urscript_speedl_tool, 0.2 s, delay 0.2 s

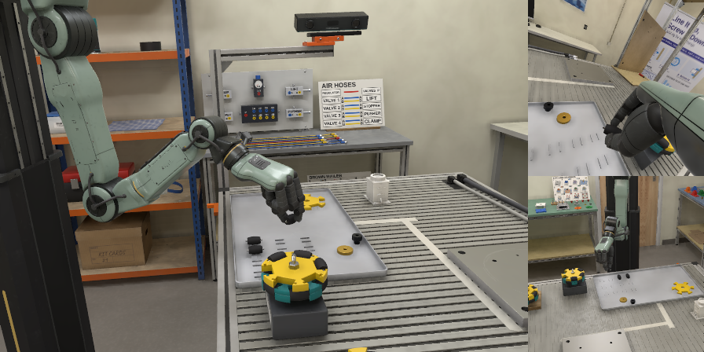R 45 380 906, 31 95 3, 76 -24 -60, 7, tips 19 36 149, 22 71 150, 8 54 76, -14 52 67. Base. Camera 517, -1 30 95, 100 4 0

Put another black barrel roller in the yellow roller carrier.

speedl(in_tool([-0.144, 0.035, -0.038, -0.10, 0.14, -0.76]), a=5)
rq_move(255)
set_thumb([0.000, 0.000, 0.000])
set_index([0.000, 0.000, 0.000])
set_middle([0.000, 0.000, 0.000])
set_ring([0.000, 0.000, 0.000])
set_base([0.000, 0.000, 0.00])
